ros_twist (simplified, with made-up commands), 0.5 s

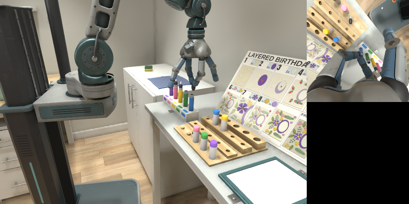R 487 -87 179, 1 -1 -100, -23 97 -1, 0, tips 0 -9 157, 98 0 155, 0 11 157, -98 0 156. Base. Camera 255 -813 406, 9 92 -38, 99 -11 -3

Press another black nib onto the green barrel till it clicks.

twist: {linear: {x: -0.013, y: 0.145, z: 0.003}, angular: {x: 0.00, y: 0.00, z: 0.00}}
gripper: {position: 0.000}
thumb: {thumb_x: 0.000, thumb_y: -0.002, thumb_z: 0.001}
index: {index_x: 0.000, index_y: 0.000, index_z: 0.000}
middle: {middle_x: 0.000, middle_y: 0.002, middle_z: 0.001}
ring: {ring_x: 0.000, ring_y: 0.000, ring_z: 0.000}
cmd_vel: {linear: {x: 0.000, y: 0.000}, angular: {z: 0.000}}
